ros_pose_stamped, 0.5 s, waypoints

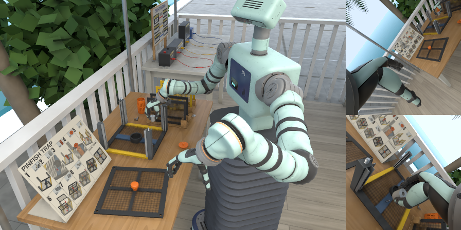R 406 -298 187, -1 1 -100, 94 -33 -1, 18, tips 13 23 104, 20 53 105, 5 54 105. L 433 482 468, 0 0 -100, -71 71 0, 81, tips 13 10 103, 18 -89 104, 3 -90 105. Base. Camera 590 981 972, -19 -83 -52, -97 24 -2
right_pose: {position: {x: 0.4057, y: -0.2975, z: 0.1866}, orientation: {x: -0.815, y: -0.579, z: 0.000, w: 0.005}}
right_gripper: {position: 0.0179}
right_thumb: {thumb_x: 0.0133, thumb_y: 0.0232, thumb_z: 0.1043}
right_index: {index_x: 0.0200, index_y: 0.0531, index_z: 0.1051}
right_middle: {middle_x: 0.0049, middle_y: 0.0543, middle_z: 0.1055}
left_pose: {position: {x: 0.4332, y: 0.4817, z: 0.4684}, orientation: {x: -0.383, y: 0.924, z: 0.000, w: 0.000}}
left_gripper: {position: 0.0806}
left_thumb: {thumb_x: 0.0127, thumb_y: 0.0103, thumb_z: 0.1033}
left_index: {index_x: 0.0178, index_y: -0.0890, index_z: 0.1043}
left_middle: {middle_x: 0.0034, middle_y: -0.0895, middle_z: 0.1053}
base: {forward: 0.0000, left: 0.0000, turn_left: 0.000}

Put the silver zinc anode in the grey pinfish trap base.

right_pose: {position: {x: 0.4291, y: -0.3410, z: 0.0857}, orientation: {x: -0.861, y: -0.509, z: 0.002, w: 0.000}}
right_gripper: {position: 0.0035}
right_thumb: {thumb_x: 0.0148, thumb_y: 0.0360, thumb_z: 0.1010}
right_index: {index_x: 0.0190, index_y: 0.0470, index_z: 0.1037}
right_middle: {middle_x: 0.0047, middle_y: 0.0479, middle_z: 0.1030}
left_pose: {position: {x: 0.4332, y: 0.4820, z: 0.4682}, orientation: {x: -0.383, y: 0.924, z: 0.000, w: 0.000}}
base: {forward: 0.0001, left: 0.0000, turn_left: 0.000}
